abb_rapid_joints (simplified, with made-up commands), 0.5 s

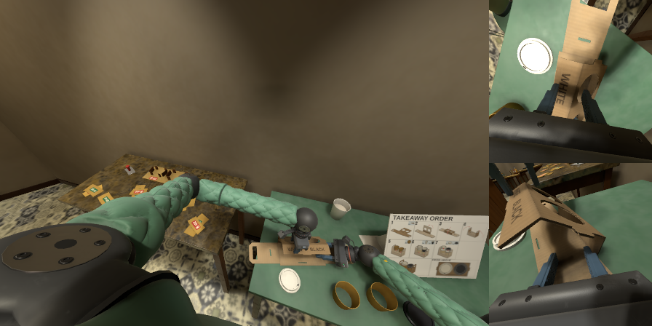R joints 38 46 -76 89 -51 46 -100, 632 -119 17, -12 89 -44, 99 14 0, 49. L joints 51 31 -85 115 53 -89 20, 549 -2 113, 0 0 -100, 88 47 0, 44. Torso joints 924. Base. Camera 137 38 875, 69 37 -63, 47 -89 0
T_ROB_R: MoveAbsJ [37.5,45.7,-75.7,88.7,-50.9,45.9,-99.6], v10, fine, tool0;
T_ROB_R: g_MoveTo 49.5;
T_ROB_L: MoveAbsJ [51.0,31.1,-85.3,114.6,53.1,-89.4,20.1], v10, fine, tool0;
T_ROB_L: g_MoveTo 44.2;
Set_torso [924.5];
Set_base [0.0,0.0,0.0];

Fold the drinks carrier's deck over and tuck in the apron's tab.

T_ROB_R: MoveAbsJ [37.9,45.7,-76.7,88.6,-52.3,45.1,-98.7], v20, fine, tool0;
T_ROB_L: MoveAbsJ [47.7,29.6,-87.5,112.2,48.8,-87.0,20.7], v150, fine, tool0;
T_ROB_L: g_MoveTo 44.0;
Set_torso [923.4];
Set_base [0.0,0.1,0.0];
